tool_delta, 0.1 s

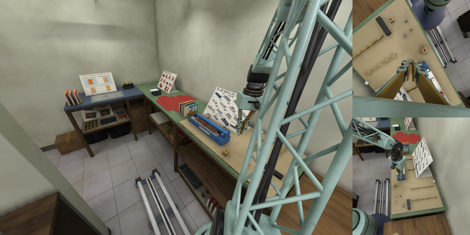R 402 460 587, 2 100 -2, -99 2 14, 5. Base. Camera 648, 0 53 85, 100 0 0

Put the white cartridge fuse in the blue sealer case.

R454536492498498495496 B500500500
